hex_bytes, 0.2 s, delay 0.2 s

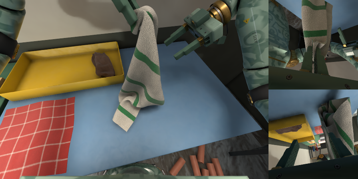R 131 214 316, -76 63 -19, 24 0 -97, 68. L -1 84 232, 59 73 -34, 62 -13 78, 6. Base. Camera 1204, 0 82 57, 100 0 0

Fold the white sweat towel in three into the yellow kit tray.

77B7BC8B96D381A7057DE800800800800800800F61800800800
